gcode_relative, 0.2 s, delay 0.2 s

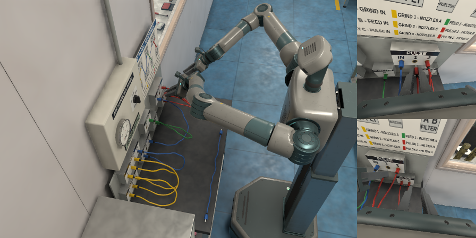R 682 -399 232, 71 0 -71, 0 -100 0, 30. L 752 -249 200, 71 -19 -68, 0 -96 27, 16. Base. Camera 324 1038 1515, 18 -63 -75, -97 -23 -4

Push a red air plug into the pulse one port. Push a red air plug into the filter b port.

T2 G91 G1 X5.5 Y1.3 Z0.3 A0.0 B0.0 C0.0 S0.0
